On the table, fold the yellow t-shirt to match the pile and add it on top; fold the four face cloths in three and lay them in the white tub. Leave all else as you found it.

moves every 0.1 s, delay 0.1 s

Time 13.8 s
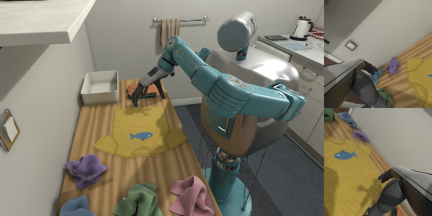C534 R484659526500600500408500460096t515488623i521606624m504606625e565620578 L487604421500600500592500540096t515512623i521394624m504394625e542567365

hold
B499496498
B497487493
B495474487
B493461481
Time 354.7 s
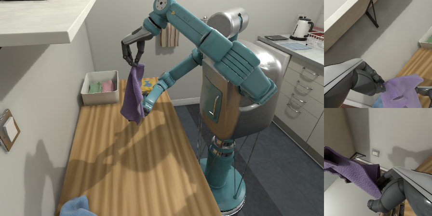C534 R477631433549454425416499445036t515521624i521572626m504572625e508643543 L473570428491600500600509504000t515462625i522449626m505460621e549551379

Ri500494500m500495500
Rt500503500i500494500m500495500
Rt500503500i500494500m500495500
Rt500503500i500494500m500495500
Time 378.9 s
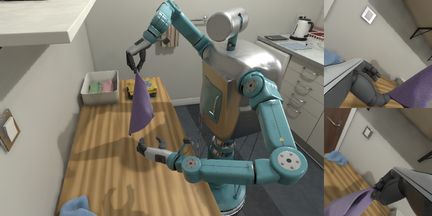C534 R471589458492600497406492468000t516540624i522550626m504544623e510543540 L488641402477518596597500524047t515484624i521422625m504422625e592620351

hold
hold
hold
hold
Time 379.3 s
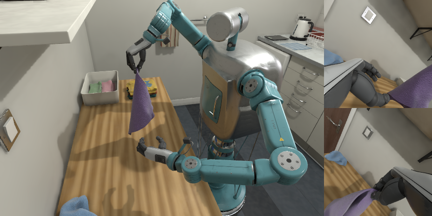C534 R471589458492600497406492468000t516540624i522550626m504544623e510543540 L488641402477518596597500524047t515484624i521422625m504422625e592620351

hold
hold
hold
R500500501501503499500 L501501503500499500500
R499501503502506497500 L502502506500498500500
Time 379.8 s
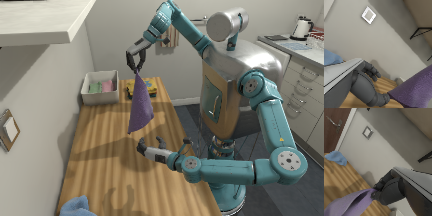C534 R471589458492600497406492468000t516540624i522550626m504544623e510543540 L488641402477518596597500524047t515484624i521422625m504422625e592620351

R499501505503509495500 L502502508501496500500
R499502506504511494500 L502503510501495500500
R499502507504512494500 L503503512501495500500e507511504
R499501507504512494500 L503503512501495500500
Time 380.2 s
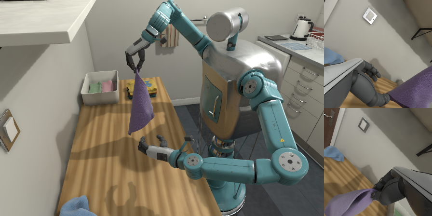C534 R471590460499600502402499479000t516540624i522550626m504544623e510543537 L488642405472517594596500529047t515484624i521422625m504422625e594621351

R499501507504512494500 L502503512501495501500
R499502507504513493500 L502502511500495501500
R499502506504513493500 L503503511500495500500
R499502506504512494500 L503503512501495500500
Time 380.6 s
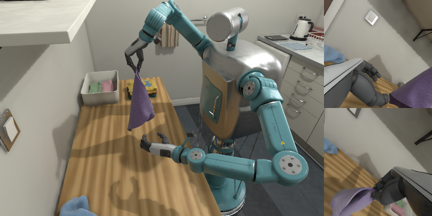C534 R471591463509599507400509498000t517540624i522551626m504544623e511543532 L489643410465516592593500536047t515484624i521422625m504422625e596625353

R499502507504512494500e502500487 L503503512501495500500
R499502507504512494500 L503503512501494500500
R499502507504512494500 L502502512501494501500
R499503507504512493500 L502502512501495501500e501508504
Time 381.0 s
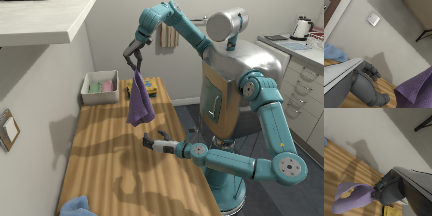C534 R471591466520598509403518517000t517540624i522551626m504544623e511544527 L490645415457515589590500543047t515484624i521422625m504422625e598629355

R499502507503512493500 L502503512501496500500e499505503
R499502507502513494500 L503503511501495500500e499506504
R500503508501513494500 L503503512500495500500
R499503508500513494500 L503503512500495501500
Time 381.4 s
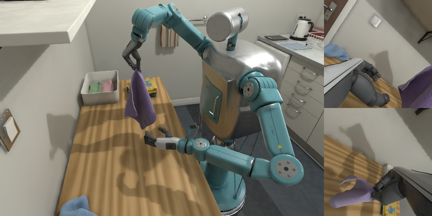C534 R471592469531595509410526535000t517541624i522551626m504544623e510546522 L491646420451513586587500550047t515484624i521422625m504422625e598633357

R499502508500513494500 L503502513501496501500
R500502507500513494500 L503503513501496501500e497508505
R500503507500513494500 L502503512501495500500e496508505
R499503508500513494500 L502502512501495500500e498511507
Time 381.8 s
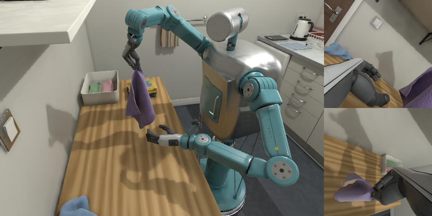C534 R471593472540592501421534551000t517541624i522551626m504544623e508548522 L492647425445512582583500556047t515484624i521422625m504422625e598636359

R500503508501513494500 L503503513501496501500e499513509
R500502508501513494500 L503503512500496501500e499513510
R500503507500513494500 L503502512501495500500
R500503508500513494500 L503502513501495500500
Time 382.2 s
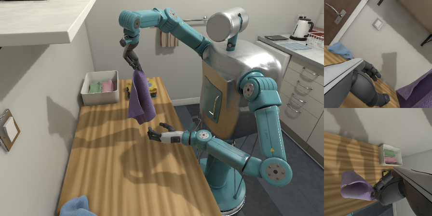C534 R471594475548588493436540565000t518541624i522551626m504544623e506551521 L493648430439511578579501561047t515484624i521422625m504422625e597642363

R501503508500513494500t503536479 L502502513501495501500
R501503507500512495500e498502503 L502502512501496501500
R500502506500510496500e500499501 L502502510500497500500
R500501504500507497500e501499500 L502501507500497500500
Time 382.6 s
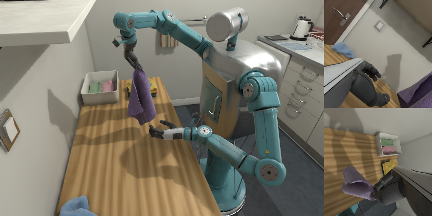C534 R472596478553583483453545576000t518541624i522551626m504544623e505553523 L494649435433509574574500567047t515484624i521422625m504422625e597648369

Re500500500
R500500500500501499500
hold
hold
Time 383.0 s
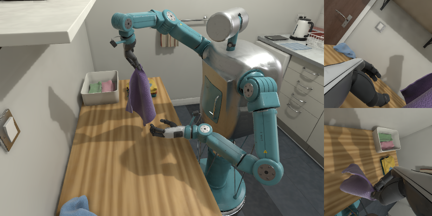C534 R472596479554582479460546579000t518541623i522551626m504544623e505553523 L494649437431509572572500569047t515484624i521422625m504422625e597650371

hold
hold
hold
hold
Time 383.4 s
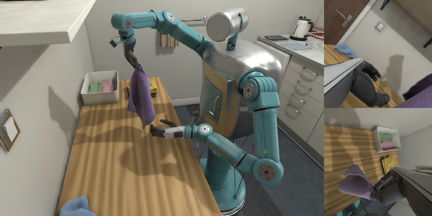C534 R472596479554582479460547579000t518541623i522551626m504544623e504553523 L494649437431509572572500569047t515484624i521422625m504422625e597650371

hold
hold
hold
hold
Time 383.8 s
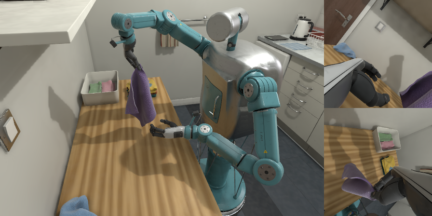C534 R472596479554582479460547579000t518541623i522551626m504544623e505553522 L494649437431509572572500569047t515484624i521422625m504422625e597650371

hold
hold
hold
hold
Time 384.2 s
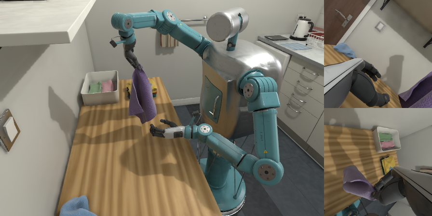C534 R472596479554582479460547579000t518541623i522551626m504544623e505553522 L494649437431509572572500569047t515484624i521422625m504422625e597650371

hold
hold
hold
hold
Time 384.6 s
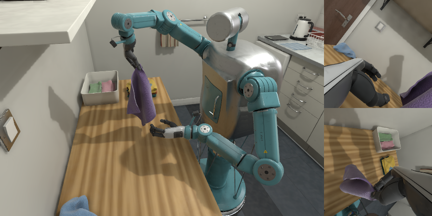C534 R472596479554582479460547579000t518541623i522551626m504544623e505553522 L494649437431509572572500569047t515484624i521422625m504422625e597650371

hold
hold
hold
hold
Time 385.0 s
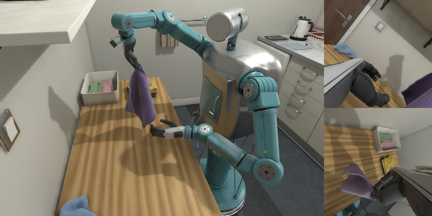C534 R472596479554582479460547579000t518541623i522551626m504544623e505553523 L494649437431509572572500569047t515484624i521422625m504422625e597650371

hold
hold
hold
hold
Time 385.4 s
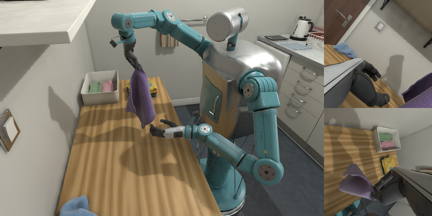C534 R472596479554582479460547579000t518541623i522551626m504544623e505553523 L494649437431509572572500569047t515484624i521422625m504422625e597650371

hold
hold
L493498499500502500500t500499500i500501500
L486497499499504499500t500494500i500504500m500502500
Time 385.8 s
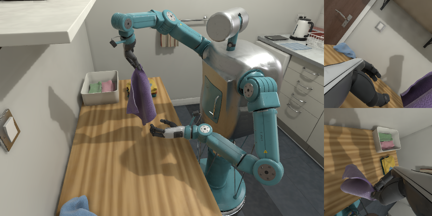C534 R472596479554582479460547579000t518541623i522551626m504544623e505553523 L494649437431509572572500569047t515484624i521422625m504422625e597650371

L479495499498507499500t500497500i500501500m500501500
L474494500498508499500t500492499i500505499m500503499
L474494502498508498500t500502500i500499500m499500500
L475495504498508498500m500500501
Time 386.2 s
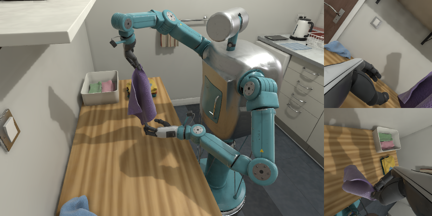C534 R472596479554582479460547579000t518541623i522551626m504544623e505553522 L486647437438511578578500562040t515480624i521425625m504424625e588646368

L477495505498508498500m500499501e469480490
L479496507497508498500e468478490
L481497510497507499500i500499500e470481495
L481497514498505499500e470484500
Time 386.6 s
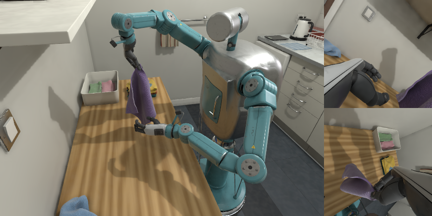C534 R472596479554582479459547579000t518541623i522551626m504544623e505553522 L476645440448515584585500552044t515482624i521424625m504423626e575639364

L482497518498505499500e469485503
L483499520497505498500e470486506
L485500521497504498500e472488508
L486499521498503499500e473489509
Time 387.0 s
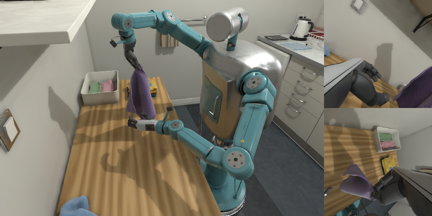C534 R472596479554582479460547579000t518541623i522551626m504544623e505553522 L469645447456519588589500545044t515483624i521423625m504423626e562633365

L488501521e476492511
L489503522e478495513
L490504523e480498515
L491505522e483501516
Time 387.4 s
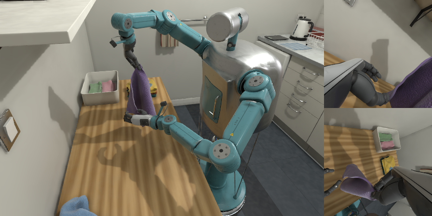C534 R472596479554582479460547579000t518541623i522551626m504544623e505553522 L464645457458521588590500543044t515483624i521423625m504423626e552630370

L493504518
L495503512
L498502506
hold
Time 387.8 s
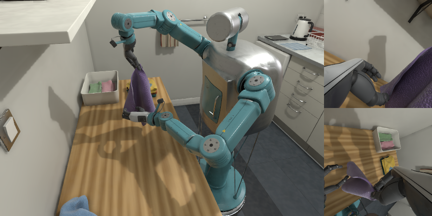C534 R472596479554582479460547579000t518541623i522551626m504544623e505553522 L460647465458521588590500543044t515483624i521423625m504423626e546631376

hold
hold
hold
hold
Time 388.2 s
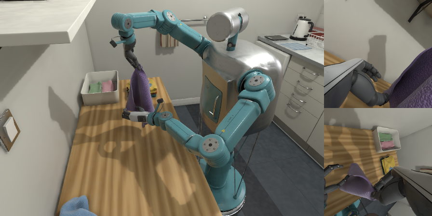C534 R472596479554582479460547579000t518541623i522551626m504544623e505553522 L460647465458521588590500543044t515483624i521423625m504423626e546631377

hold
hold
hold
hold
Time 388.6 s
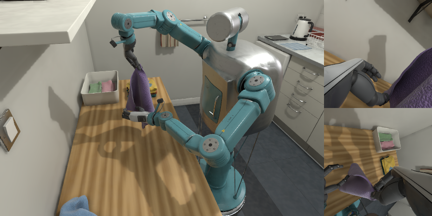C534 R472596479554582479460547579000t518541623i522551626m504544623e504553523 L460647465458521588590500543044t515483624i521423625m504423626e546631377

hold
hold
L501500498
L503500496500499500500
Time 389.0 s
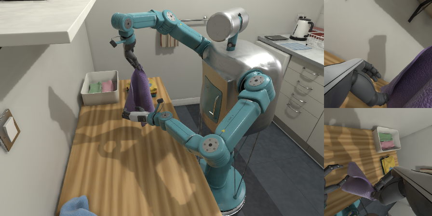C534 R472596479554582479460547579000t518541623i522551626m504544623e505553523 L460647465458521588590500543044t515483624i521423625m504423626e546631377

L505499494500497500500
L507499494500497500500
L508500496500497500500
L508500497500496500500
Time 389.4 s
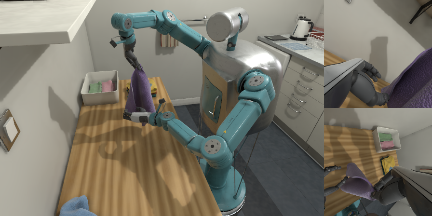C534 R472596479554582479460547579000t518541623i522551626m504544623e504553523 L462647463455521587589500546044t515483624i521423625m504423626e548631375

L508500499500495500500
L508501501500495500500
L507501501500496500500
L506500501500497500500
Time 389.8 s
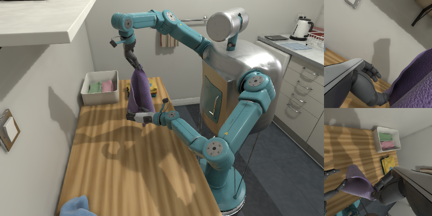C534 R472596479554582479460547579000t518541623i522551626m504544623e504553523 L466647462450521584586500552044t515483624i521423625m504423626e549633375

hold
hold
hold
hold
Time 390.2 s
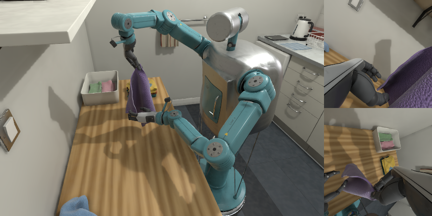C534 R472596479554582479460547579000t518541623i522551626m504544623e505553522 L467647462447521582584500554044t515483624i521423625m504423626e550634375

hold
hold
hold
hold
